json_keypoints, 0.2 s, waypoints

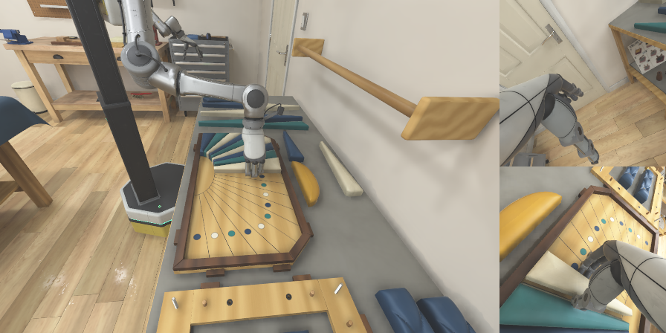R 195 -784 859, 19 33 -92, -48 -79 -38, 40, tips 13 20 135, 25 76 136, 7 76 136, -11 76 132. L 481 397 974, 0 0 -100, -91 42 0, 104, tips 9 10 133, 25 -112 135, 6 -113 135, -11 -113 131. Base. Camera -171 -1232 1296, 48 63 -61, 82 -58 5
{"right": {"points": [172.0, -823.7, 969.9, 209.5, -760.2, 870.6, 181.0, -807.7, 847.6], "thumb": [13.5, 19.9, 134.5], "index": [25.3, 76.0, 135.8], "middle": [7.0, 76.3, 135.6], "ring": [-11.3, 76.0, 131.6]}, "left": {"points": [480.5, 397.6, 1094.1, 424.8, 423.6, 973.9, 536.8, 371.2, 974.2], "thumb": [8.8, 9.9, 133.1], "index": [24.9, -112.4, 134.9], "middle": [6.5, -112.6, 135.3], "ring": [-11.4, -113.2, 131.3]}, "base": [0.0, 0.0, 0.000]}

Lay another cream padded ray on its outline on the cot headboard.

{"right": {"points": [171.9, -823.7, 971.3, 213.3, -754.7, 875.0, 177.9, -812.9, 846.4], "thumb": [12.6, 14.3, 134.0], "index": [25.4, 83.5, 135.7], "middle": [7.0, 83.9, 135.6], "ring": [-11.3, 84.1, 131.6]}, "left": {"points": [480.4, 397.6, 1094.2, 424.6, 423.4, 974.0, 536.6, 371.0, 974.4]}, "base": [0.0, 0.1, 0.000]}
